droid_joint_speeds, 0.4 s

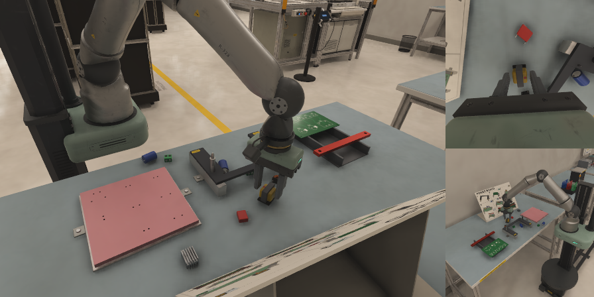R joints 77 43 17 90 -15 49 -77, 283 -521 42, 0 0 -100, -39 92 0, 43. Torso joints 518. Base. Camera -47 -851 460, 43 70 -56, 86 -51 2

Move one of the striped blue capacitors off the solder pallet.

[-0.02, -0.35, -0.02, 0.22, 0.14, 0.11, 0.26, 0.50, 0.000, 0.000, 0.000, 0.000]
